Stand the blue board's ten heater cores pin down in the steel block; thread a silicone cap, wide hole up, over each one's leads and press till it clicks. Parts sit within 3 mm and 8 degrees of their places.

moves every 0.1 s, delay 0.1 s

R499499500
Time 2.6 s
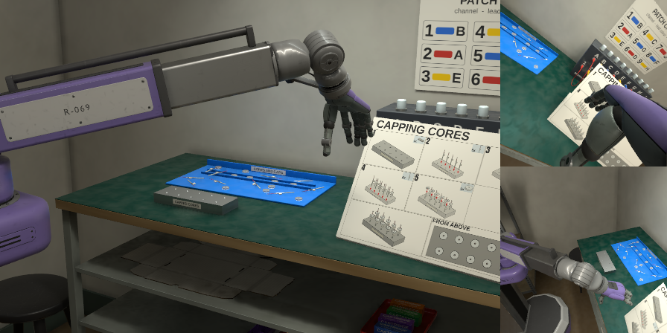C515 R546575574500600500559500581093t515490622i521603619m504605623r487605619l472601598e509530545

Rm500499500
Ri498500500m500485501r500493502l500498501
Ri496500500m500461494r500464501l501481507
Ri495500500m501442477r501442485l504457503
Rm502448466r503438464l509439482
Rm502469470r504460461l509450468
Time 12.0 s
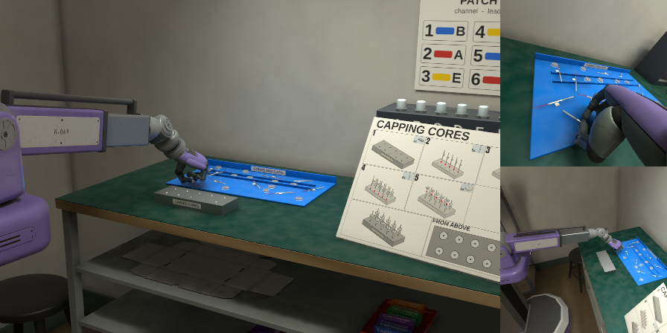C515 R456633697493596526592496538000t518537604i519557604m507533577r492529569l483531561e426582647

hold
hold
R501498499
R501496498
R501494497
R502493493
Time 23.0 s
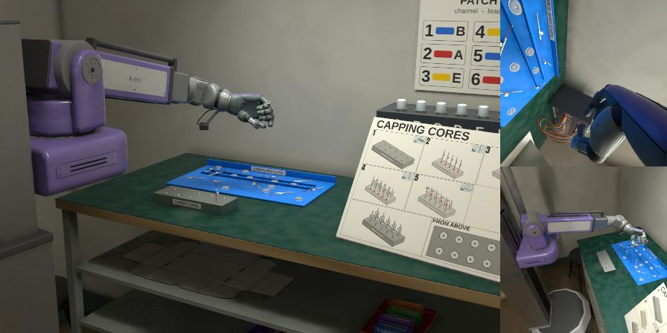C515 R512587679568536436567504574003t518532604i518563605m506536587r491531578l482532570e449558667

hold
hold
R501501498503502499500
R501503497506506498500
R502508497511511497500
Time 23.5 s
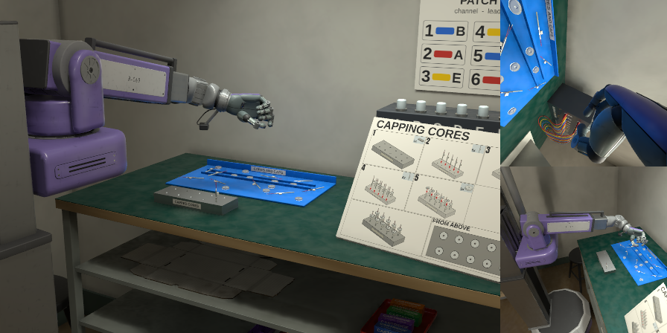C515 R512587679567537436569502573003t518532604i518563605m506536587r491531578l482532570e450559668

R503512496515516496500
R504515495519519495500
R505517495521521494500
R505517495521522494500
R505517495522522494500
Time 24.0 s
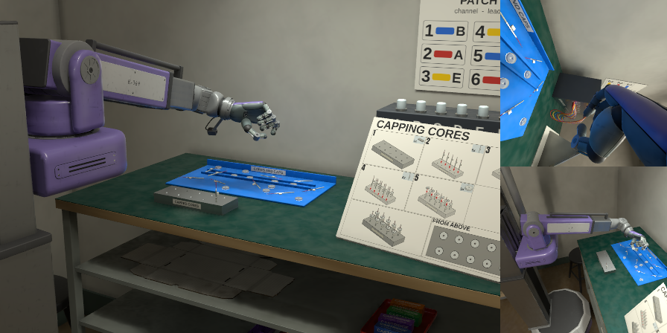C515 R513595677550553431587476544003t518532604i518563605m506536587r491531578l482532570e455567676

R505517495522523493500
R504517495521522494500
R504517496521522494500
R505517495522522494500
R505518495522522494500
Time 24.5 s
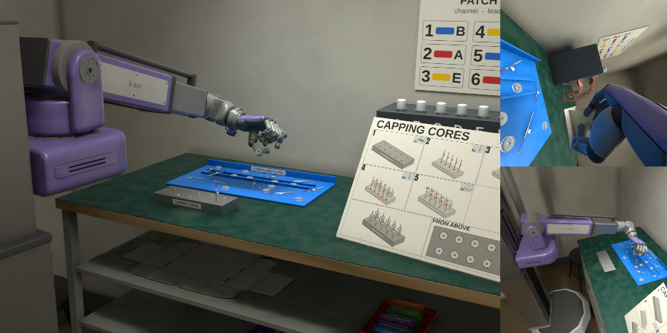C515 R515606675530575441590457492003t518532604i518563605m506536587r491531578l482532570e463572683

R504518495522522494500
R504517495522522494500
R505517495522522494500
R505517496522522494500
R504518496522523494500
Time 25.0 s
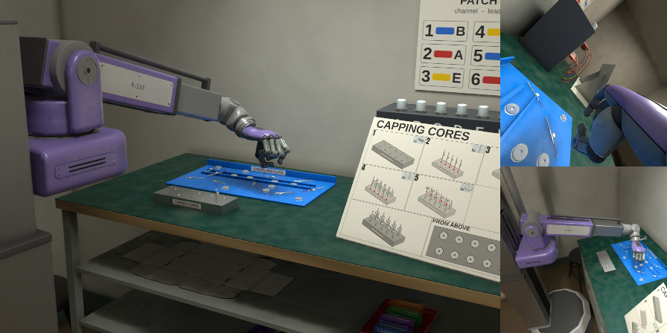C515 R517617674521591465570461440003t518532604i518563605m506536587r491531578l482532570e473574684

R504517495522522494500
R504517495521522494500
R504516495520521494500
R504515497519519495500
R503513497515515496500
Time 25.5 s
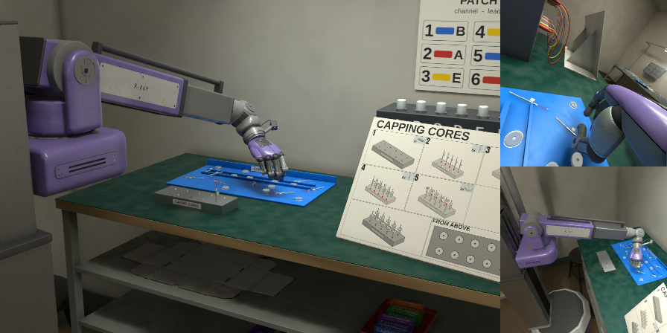C515 R519627673524597493535485408003t518532604i518563605m506536587r491531578l482532570e481576680

R502510497510510497500
R501509498505505498500
R501508499
R501505500501500500500
hold
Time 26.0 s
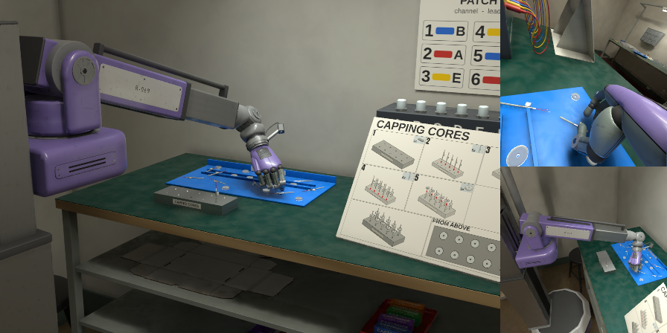C515 R520632673528596502522496403003t518532604i518563605m506536587r491531578l482532570e482579678

hold
R499500498
R499501498500499501500
R500503498
R500504499
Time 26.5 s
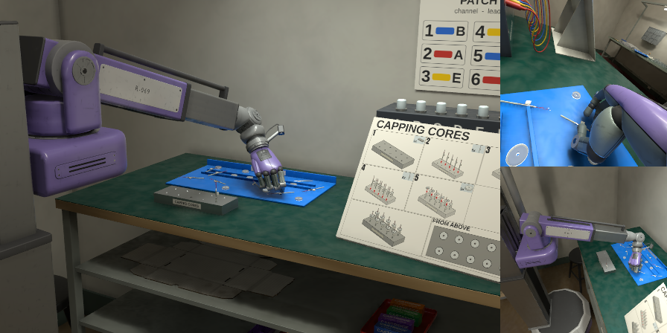C515 R520633672527596503523497403003t518532604i518563605m506536587r491531578l482532570e482579678

R500505499
R500505499
R500504499
R500499499
Rt499500501
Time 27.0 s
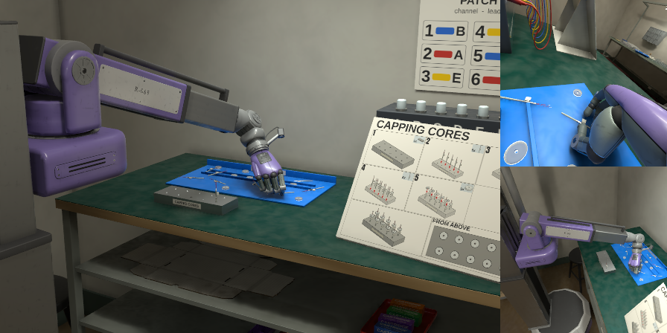C515 R520635672527596503523497403002t518533603i518563604m506536587r491531578l482532570e482581678

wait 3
R500499499
Rt499503500i500497499
Rt500505500i501495499
hold
Ri500496499
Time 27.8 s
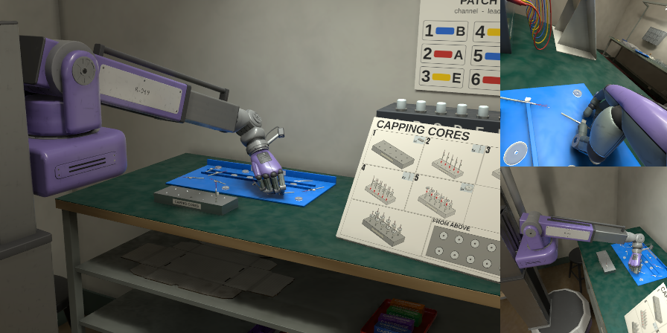C515 R520635672527596503523497403000t517536604i519560604m506536587r491531578l482532570e482580678

Ri500496499
Rt500501500i501496499
Rt500498499i500499500
Rt500501498i500498499m500499497r500499496l501499498
Rm500498496l501499496
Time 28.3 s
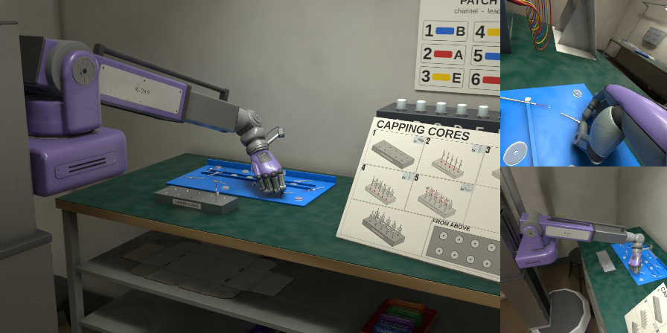C515 R520635672527596503523497403000t518536604i519557604m506536587r491531578l482532570e482580678

R501499500500499499500t500503499i500497498m500498496r500499496
R501498500t500503499i501496498m500498496r500499496l501499496
Rm501498496r500499496l501499496
R500497499m501499496r500499496l501500497
R500496499m500499496r500499496l501500498
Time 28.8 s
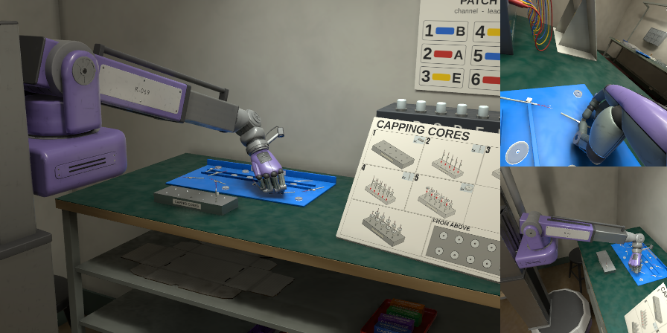C515 R520635672528596503524496403000t518537604i519557603m507533581r492530573l483531563e482580678

R500495499
R500494499m500500497r500500496l500500499
R500495499
R500497499
hold
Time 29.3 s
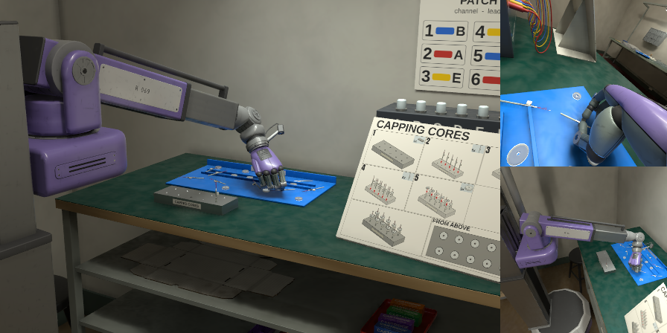C515 R520632672528596503524497403000t518537605i519556603m507533576r492529569l483531561e482578677

hold
R500497499
R499494498499500500500
R496493496496497503500
R493493494492493506500
R487492491487488509500
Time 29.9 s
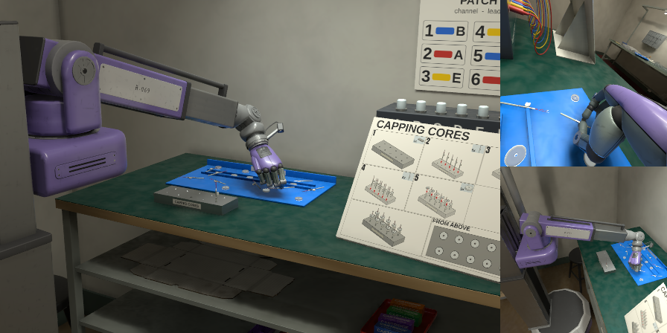C515 R519630671525597500527493404000t518537605i519556603m507533576r492529569l483531561e481577678

R482491487483484512500
R479490485480481515500
R479490484478480516500
R478490484478480516500t500504497i500497499r500500498
R478490484478480516500
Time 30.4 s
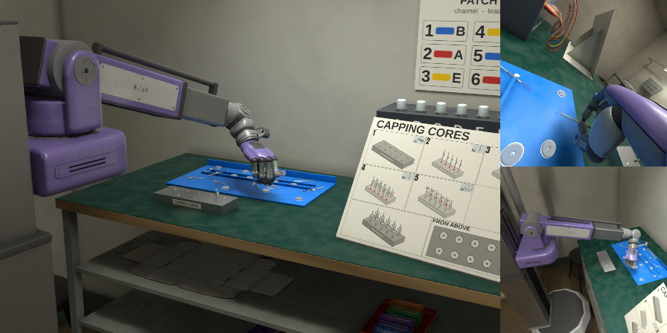C515 R508625663505596471560474424000t518537605i519556603m507533576r492529569l483531561e472576677

R478489484478480516500
R478489484478480516500
R478490485478481516500
R478490485478480516500
R478490485478480516500
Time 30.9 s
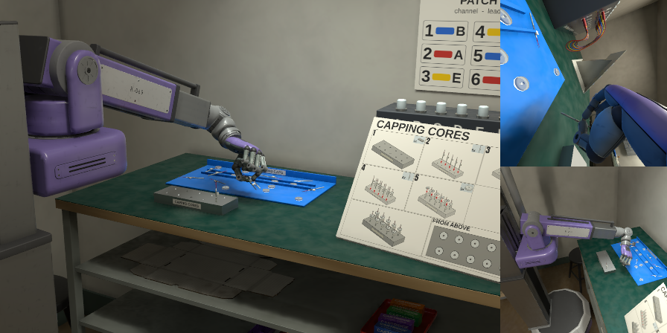C515 R496619654496576435590474464000t518537604i519557604m507533576r492529568l483531561e458578673

R478490484478480516500
R479491484478481516500
R480491486480482515500
R484495489485486512500
R489500492490491508500
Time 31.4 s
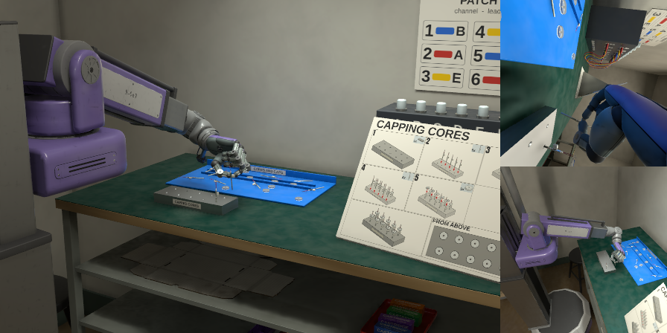C515 R485613646506546411600496504000t518537604i519557604m507533576r492529568l483531561e444579666

R496506496495496504500
R499509498
R500506499
R500502499500500500500
hold
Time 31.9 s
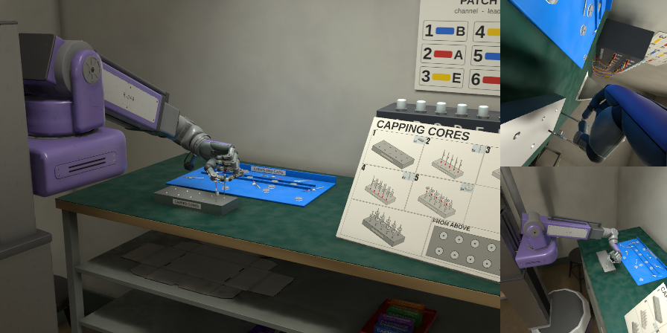C515 R483616645509540409599502510000t518537604i519557604m507533576r492529568l483531561e442582665

hold
R500501500498500497500t499502498i501496497
R500503501496500495500
R500504500497500496500
R500505499
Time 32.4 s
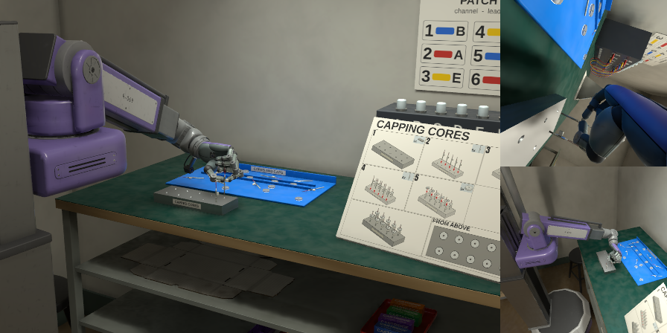C515 R483617645511537408599498511000t518537604i519557604m507533576r492529568l483531561e441585666

R500505499
R500504500
R500503501
R500504501
R500506501
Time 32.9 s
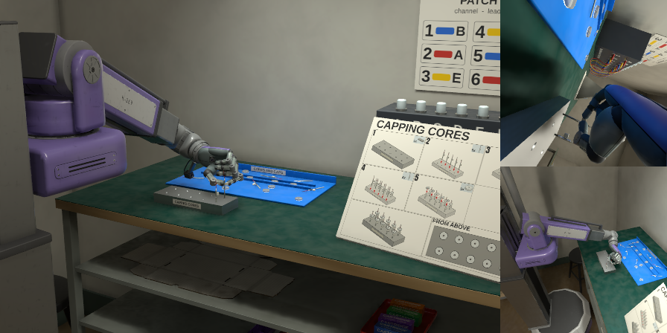C515 R483619645511536407599497510000t518537604i519557604m507533576r492529568l483531561e441588667

R501508500
R501508499
R500507499
R500504499
hold
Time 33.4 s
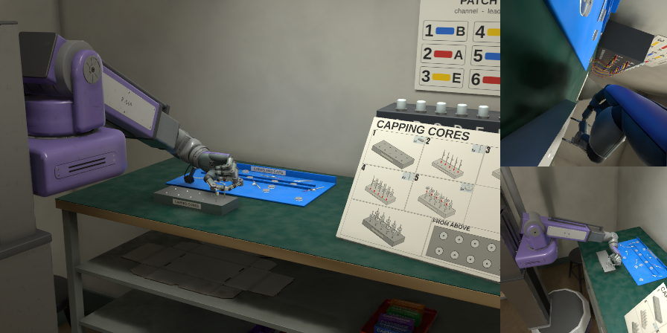C515 R483623646511536407599497510000t517538603i519557604m507533576r492529568l483531561e441591667

R501500500
hold
hold
hold
R500499500t500501500i500498499r500500499
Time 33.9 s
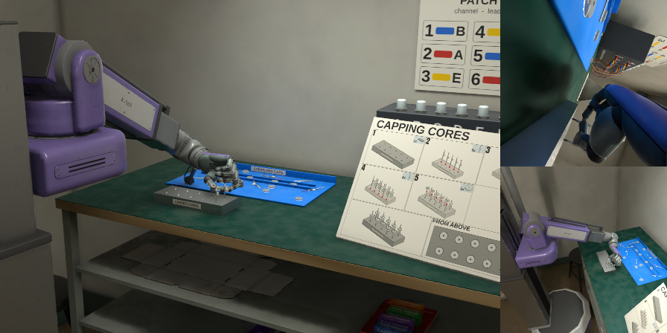C515 R483624646511536407599497510000t517537604i519557604m507533576r492529568l483531561e442591667

R500499501t500500499i500501500r500500501
R500498504t500499500r499500500
R499496508r500500499
R498495512500499501500t500498500i499503500m500500502r500500501l500500501
R498495514500497503500t500494502i499506501m500501505r500501503l500501505
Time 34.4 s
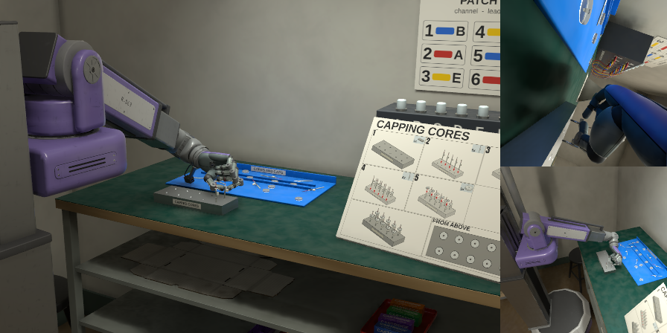C515 R483623648511536407599497511000t517537604i519558604m507533576r492529569l483531561e441590670

R498497517502491507500t500495501m500500506r500500505l500501506
R498499519504485512500t501497500m499501505r500500505
R497500523505480517500i500501500m499501504r500500504
R496501527506476520500r499501503l500501502
R496501529506474521500m500501503l500501502
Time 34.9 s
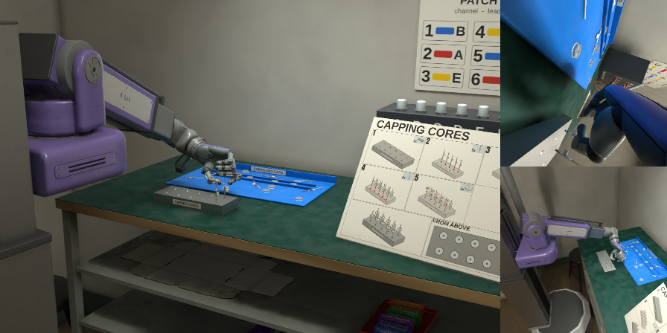C515 R482622660525545414592516535002t518532604i518564605m506534583r492530576l482532567e437581670

R497501529507473521500m500501503r500501502l500501504
R497501529507474521500r500501501
R497501529507474522500m500502502l500500502
R497501529507474522500l500500501
R497501529507473522500
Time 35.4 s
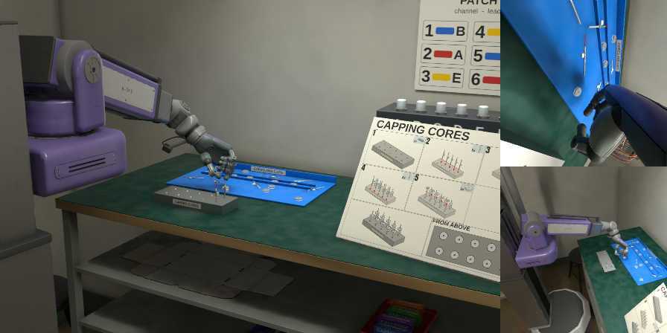C515 R480624677539566436554540574003t518532604i518564605m506536587r491531578l482532570e441568665

R497502529507474522500
R497501530507474522500
R497501529507474522500
R497501530507474522500
R497501530507474522500
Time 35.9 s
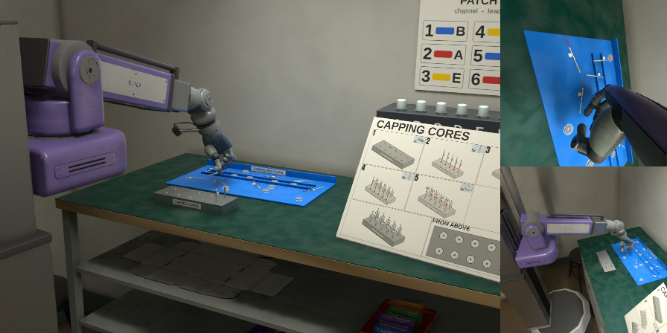C515 R478626694533587463496540592003t518532604i518564605m506537587r491532578l482532570e457563667

R497501530507474522500
R497501530507474523500
R497501530507474523500
R497501529507475522500
R497501527506476521500
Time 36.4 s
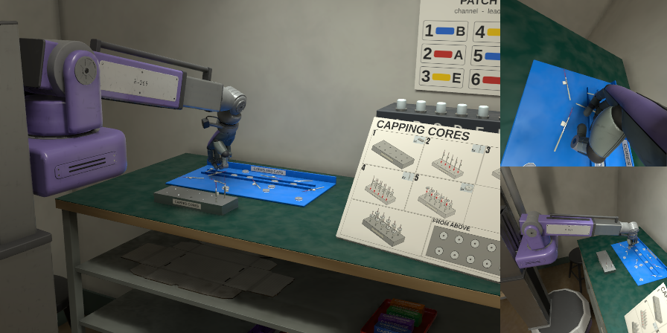C515 R475627712508598485442517580003t518532604i518564605m506537587r491532578l482532570e479568681

R497502522505480517500
R498503515504486512500
R499506507502493507500
R500508502500498503500
R500506499
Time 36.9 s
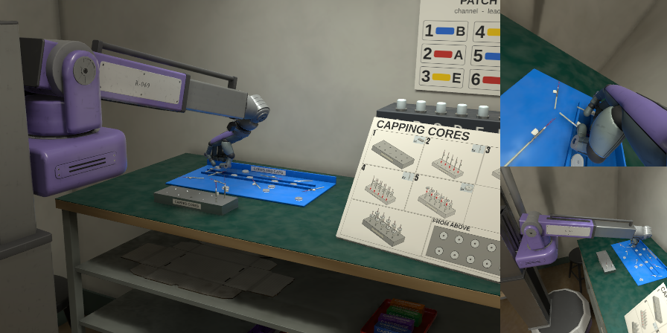C515 R474630721489599491422497562003t518532604i518564605m506537587r491532578l482532570e489575691

hold
R500499499
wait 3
R499498499
R498499499
R498502499
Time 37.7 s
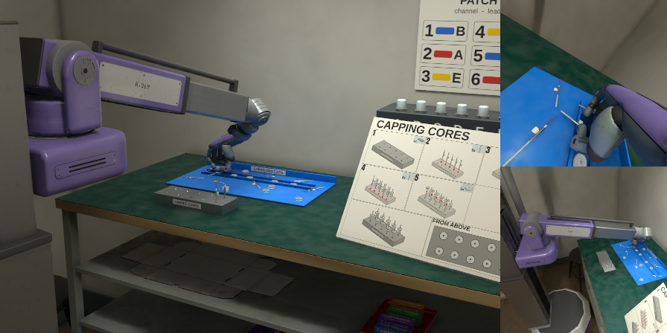C515 R473631721489599491422497562003t518532604i518564605m506537587r491532578l482532570e489576691

R499505499
R500506499
R501505499
hold
R500500499
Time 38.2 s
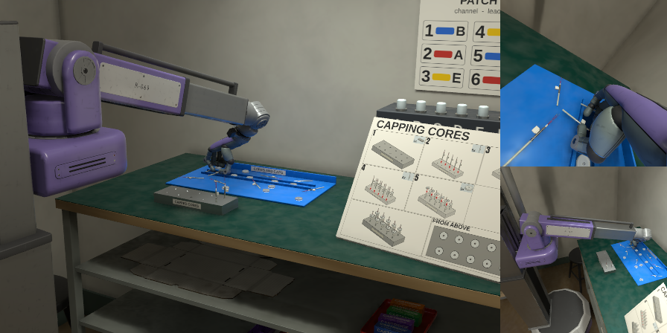C515 R473633721489599491422497562003t518532603i518564605m506537587r491532578l482532570e489578691

hold
Rt499500501
Rt499501501i500498500
Rt499505500i500495499
hold
Ri501495499
Ri501496499
Rt501501501i501496499
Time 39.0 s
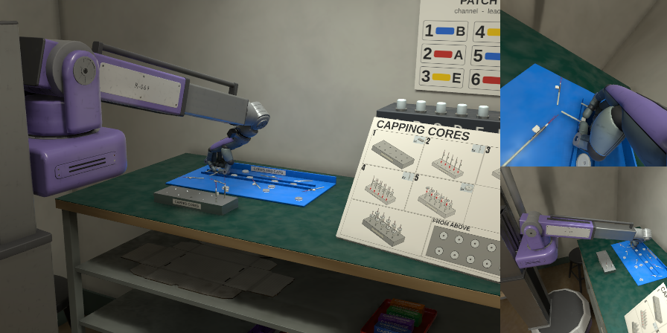C515 R473633721489599491422497562000t517537603i519558604m506537587r491532578l482532570e489578691

Rt501499499i500499499m500499499
Rt501500499i500499499m500498496r500499496l501499497
Rl501499496
R500498499t500503499i500497499m500498496r500499496
R500497499m500498496r500499496l501499496
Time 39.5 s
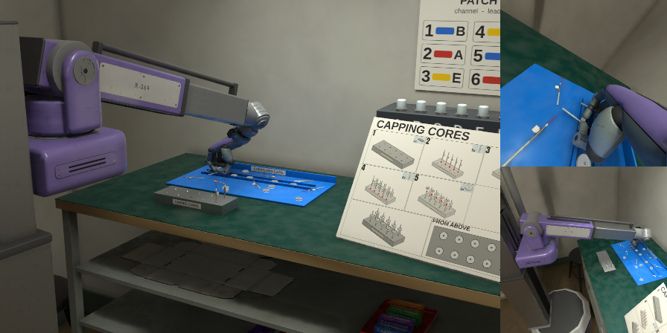C515 R473633721489599491422497562000t518536603i519557603m506535583r491531575l482531567e489578691

R500496499m500498496r500499496l501500496
R500496499i501496498m500499496r500499496
R500496499m500499496r500499496l501500498
R500495499r500499496
R500494499
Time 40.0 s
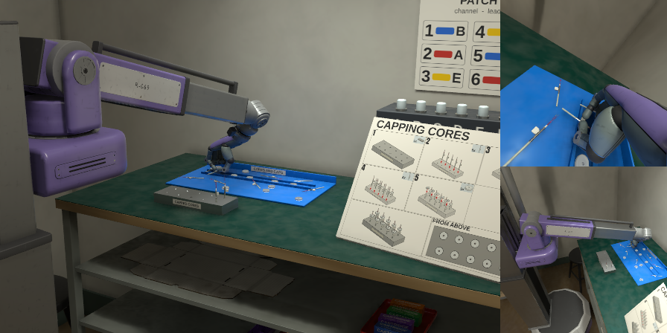C515 R473632721489599491422497562000t518537604i519557604m507533578r492529570l483531562e489577691

R500494499m500500498r500500497
R500496499
hold
hold
R500496499
R500494498500501500500
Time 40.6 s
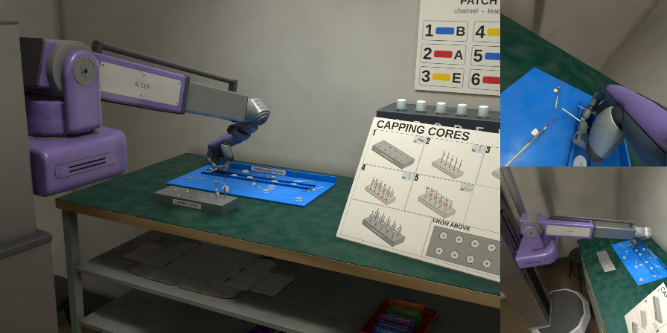C515 R473630721489599491422497562000t518537604i519557604m507533576r492529569l483531561e489575691

R500493493500504497500
R501494486498509493500
R500494477496515488500
R499493470495521483500
R498492464495525480500
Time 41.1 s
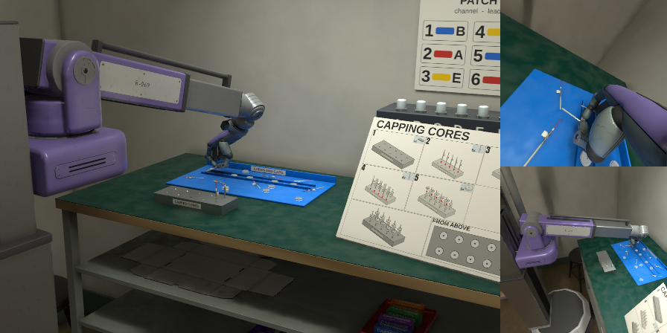C515 R473628714500599488434509574000t518537604i519557604m507533576r492529569l483531561e478568680

R499492463494525479500
R499491463494525478500
R499491463494526478500
R498492463494526478500
R498492462493526478500
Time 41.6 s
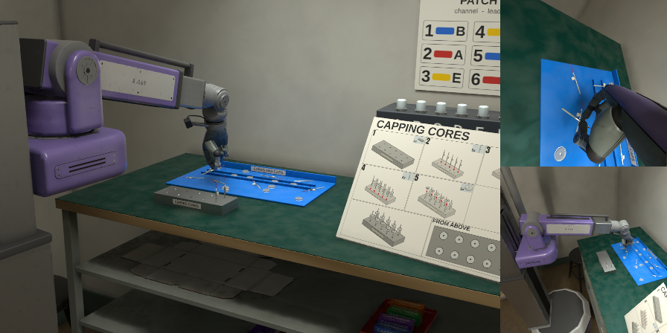C515 R474624694527592470483535592000t518537604i519557604m507533576r492529569l483531561e454561662

R498492462493526478500
R498492462493526478500
R498492462493526478500
R498492462494526478500
R498492462494526478500
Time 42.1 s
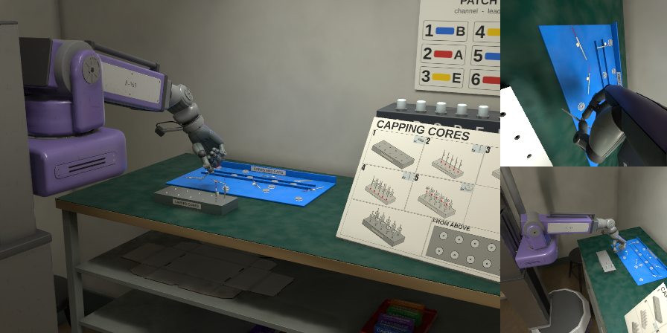C515 R473619673538573444542541581000t518537604i519557604m507533576r492529569l483531561e435562655

R498492462493527478500
R498492462493527478500
R498492462493527479500
R498492463493526480500
R499494465493524481500
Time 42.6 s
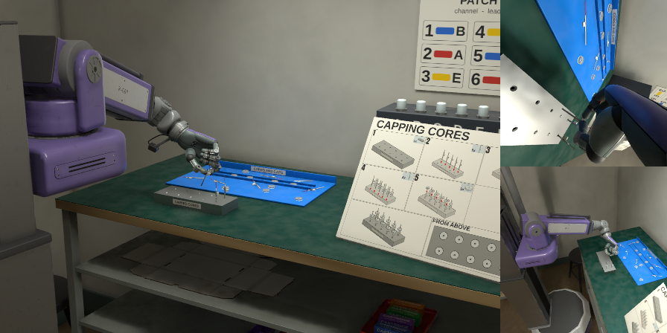C515 R471614652529552420586522546000t518537604i519557604m507533576r492529569l483531561e427571656

R499497472494519485500
R499501480495514489500
R499506489497508494500
R500509496
R501507499
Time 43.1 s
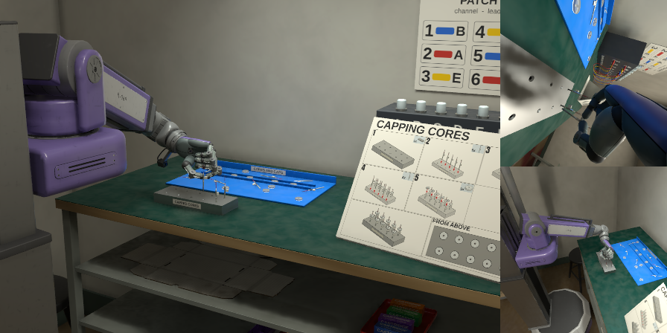C515 R470614641517541410598506521000t518537604i519557604m507533576r492529569l483531561e428578657

hold
hold
hold
R500501499496500500500
R500502499492500499500
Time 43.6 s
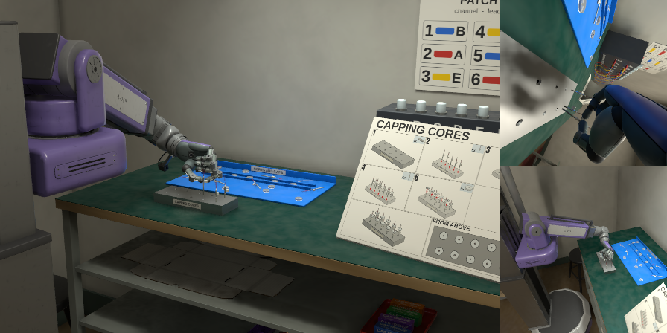C515 R470616641517539409598506521000t518537604i519557604m507533576r492529569l483531561e428580657

R500502499491500498500
R501502499491499498500
R501502499
R500502499
R500502499500500500500
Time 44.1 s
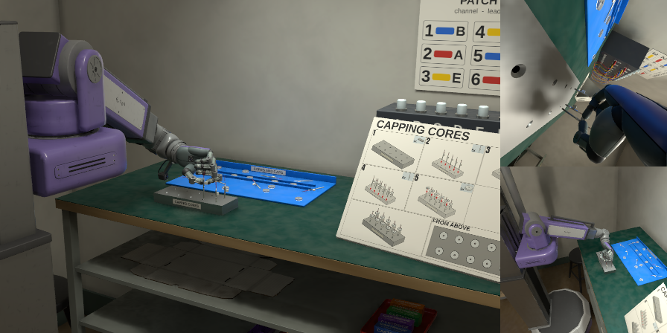C515 R470617641518528406598506521000t518537604i519557604m507533576r492529569l483531561e428586660

R500503499
R501503499
R501503500
R500504501501500500500
R499504501
